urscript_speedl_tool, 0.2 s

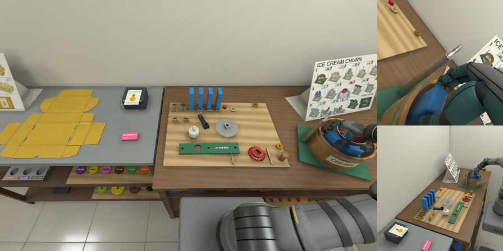R 589 560 381, -1 99 12, -17 -12 98, 43, tips 13 11 105, 21 66 105, 5 66 105. Base. Head 0 52. Camera 1542, 0 79 61, 100 0 0

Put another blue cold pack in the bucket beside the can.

speedl(in_tool([0.005, -0.003, 0.010, 0.00, 0.00, 0.00]), a=5)
rq_move(167)
set_thumb([0.000, 0.000, 0.000])
set_index([0.000, 0.000, 0.000])
set_middle([0.000, 0.000, 0.000])
set_base([0.000, 0.000, 0.00])
set_head([0.00, 0.00])
